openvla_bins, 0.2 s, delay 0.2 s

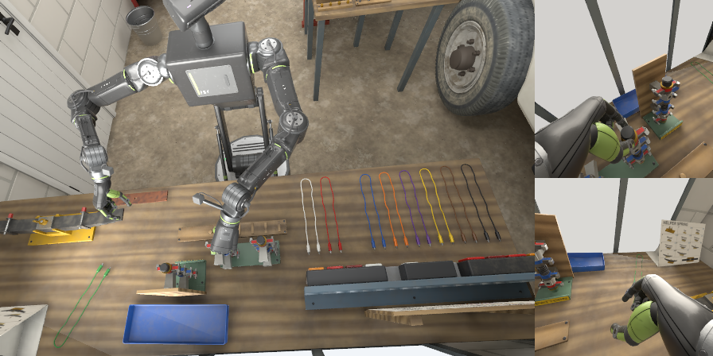R -538 121 1063, 46 57 68, -53 79 -30, 27, tips 15 17 124, 15 76 125, 6 44 74, -10 40 66, -21 39 60. L -167 213 927, -28 35 89, 12 -91 40, 11, tips 16 -28 124, 16 -63 125, 6 -45 63, -10 -43 56, -22 -42 51. Base. Camera 1167, -11 -40 -91

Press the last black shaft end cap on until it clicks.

128 128 128 128 128 128 73 128 128 128 128 128 128 128 128 128 128 128 128 128 128 128 128 129 132 128 128 128 0 128 128 128 128 128 128 128 128 128 128 128 128 128 128 128 128 128 128
